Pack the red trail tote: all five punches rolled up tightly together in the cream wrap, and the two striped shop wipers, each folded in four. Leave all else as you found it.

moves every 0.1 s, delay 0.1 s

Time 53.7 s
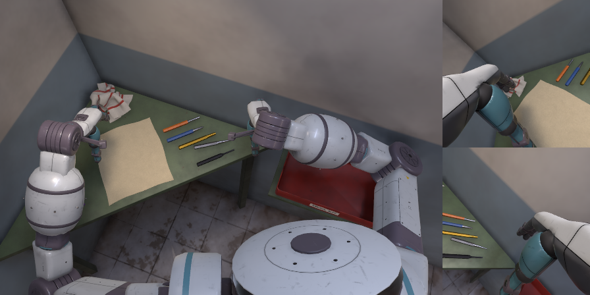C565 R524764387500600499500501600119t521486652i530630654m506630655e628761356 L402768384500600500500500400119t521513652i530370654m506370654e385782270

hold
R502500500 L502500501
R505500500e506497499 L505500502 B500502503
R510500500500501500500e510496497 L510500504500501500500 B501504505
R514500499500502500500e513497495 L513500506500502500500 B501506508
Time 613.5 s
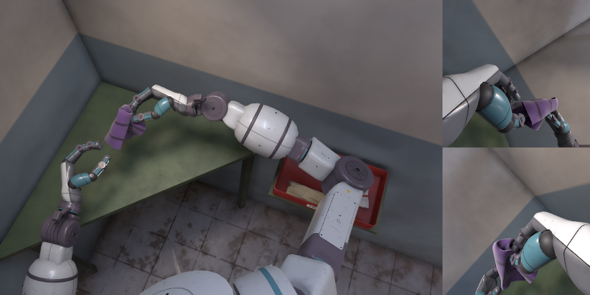C565 R432749392418518446445500584001t522549651i529571654m506570654e590760344 L406764368576491565565506424033t522468653i530414654m506414654e368812208

L507513504510498494500t500499500i500502500m500503500
L507512504510497494500i500499500m500501500
L508513503510497494500t500497500i500502500m500502500
L508512503510498493500t500500501i500501501
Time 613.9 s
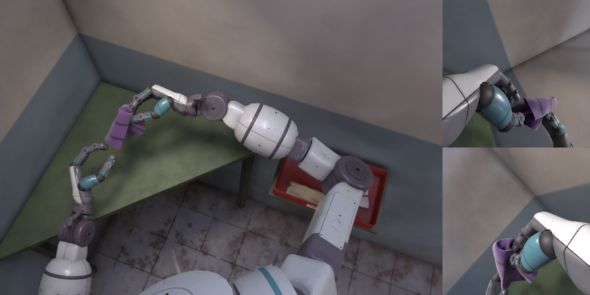C565 R432749392418518446445500584001t522549651i529571654m506570654e590760344 L409768370572476565568511428029t522465652i530416654m506417654e376817208

L508512503510498494500t500500501i500503501m500503501
L506510503508498495500i500499500m500500501
L504508503505499496500t500493499i500504499m500502500
L502503502503500498500t500499500i500502500m500501500
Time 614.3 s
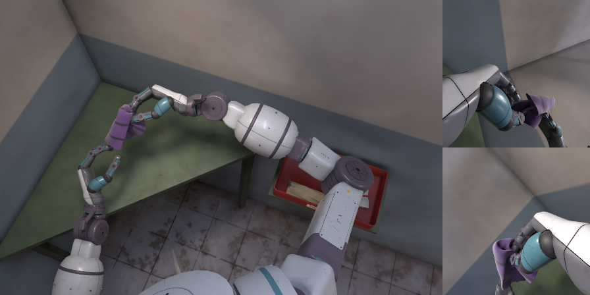C565 R432749392418518446445500584001t522549651i529571654m506570654e590760344 L411773371568462563572515432024t522463653i530419654m506419655e380819210

Lt500501500
L500500500
hold
Lt500501500
hold
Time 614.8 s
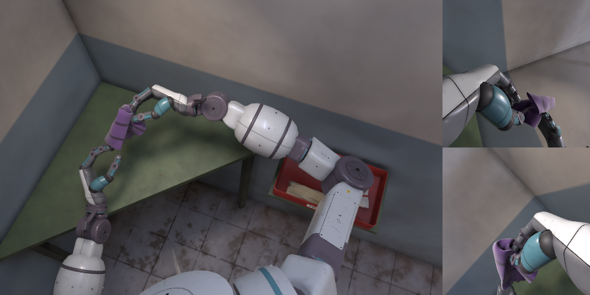C565 R432749392418518446445500584001t522549651i529571654m506570654e590760344 L412773371568461562571515432024t521464653i530420655m506420655e379819211

hold
L501498501
L503496503
L506494505
L508492507
L510490508
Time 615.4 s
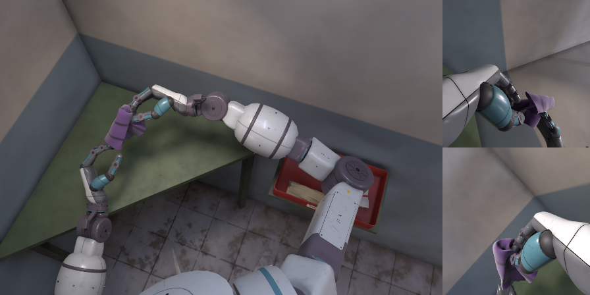C565 R432749392418518446445500584001t522549651i529571654m506570654e590760344 L413772372568461562571515432024t521464653i530420655m506420655e381820212

L510490508
L510490508
L509490508
L508491507
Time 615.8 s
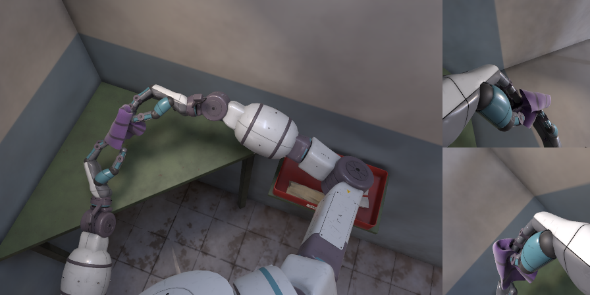C565 R432749392418518446445500584001t522549651i529571654m506570654e590760344 L417768376568461562571515432024t521464653i530420655m506420655e386822216

L506493505
L504496503
hold
hold
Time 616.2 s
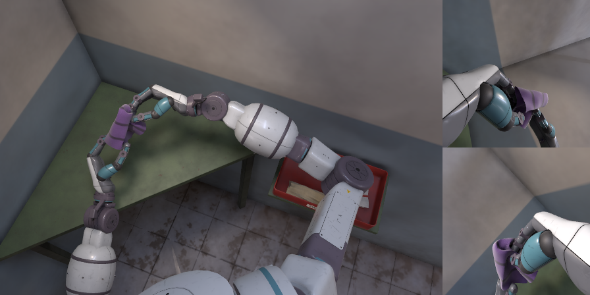C565 R432749392418518446445500584001t522549651i529571654m506570654e590760344 L420765378568461562571515432024t521464653i530420655m506420655e390824220

L500500500m500501500
Lt500497500i500504500m500505500
Lt500495500i500505500m500506500
Li500505500m500506500
Lt500496500i500505500m500506500
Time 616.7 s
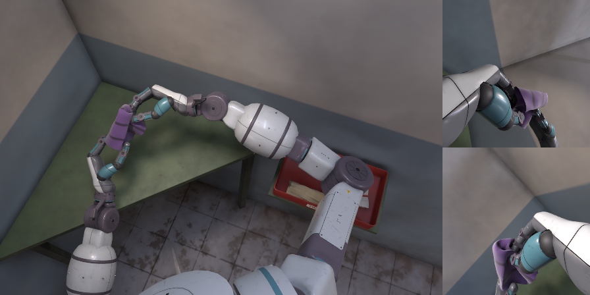C565 R432749392418518446445500584001t522549651i529571654m506570654e590760344 L420765378568461562571515432018t522462653i530423655m506424655e390824220

Lt500496500i500505500m500506500
Lt500496500i500506500m500506499
Lt500496500i500506500m500506499
Lt500496500i500506500m500505500
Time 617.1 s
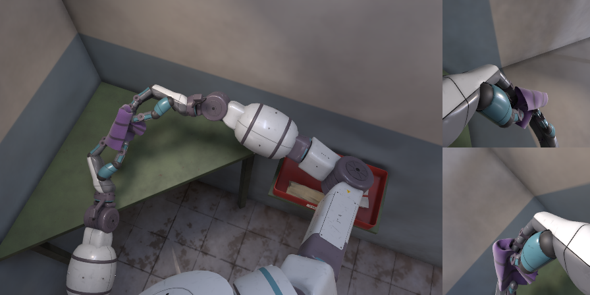C565 R432749392418518446445500584001t522549651i529571654m506570654e590760344 L420765378568461562571515432006t522457653i530430655m506432655e390824220

Lt500496500i500506499m500505500
Lt500495500i500507499m500505500
Lt500497499i500505499m500502499
Lt501486496i500510497m500505498
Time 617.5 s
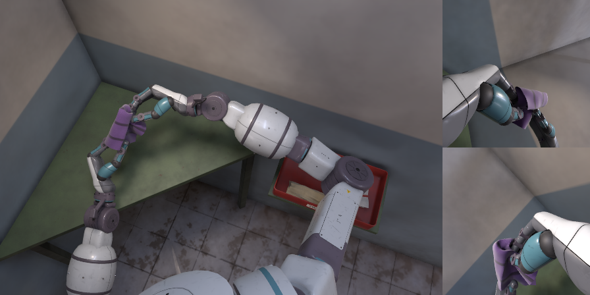C565 R432749392418518446445500584001t522549651i529571654m506570654e590760344 L420765378568461562571515432000t522456654i530434656m506436655e390824220

Lt502475491i499517493m501509495
Lt503467487i499519491m501511494
Lt503468488
Lm501510495
